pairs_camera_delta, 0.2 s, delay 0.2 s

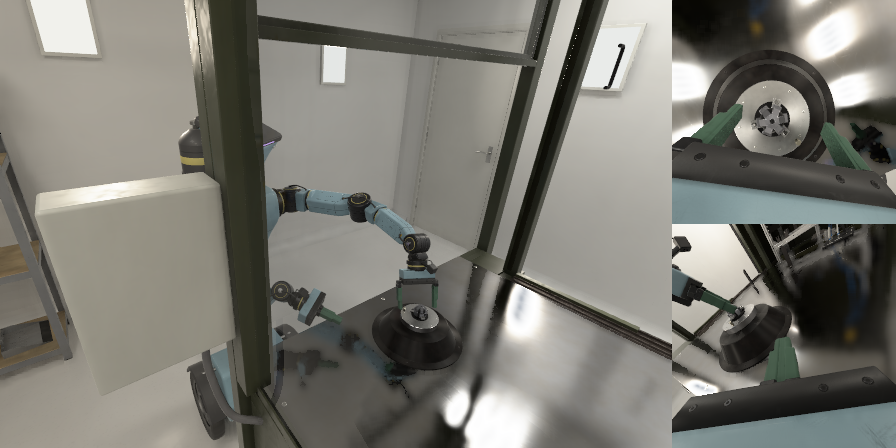R 7 315 1095, 90 41 -17, -40 59 -70, 0. L 276 274 1133, 1 100 0, -99 1 -13, 110. Camera 841, 4 -91 -42

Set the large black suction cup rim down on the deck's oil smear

R: position x=+1 y=+1 z=+0 | L: position x=-7 y=+28 z=+10 rotation rx=+0.7 ry=+0.5 rz=+0.3
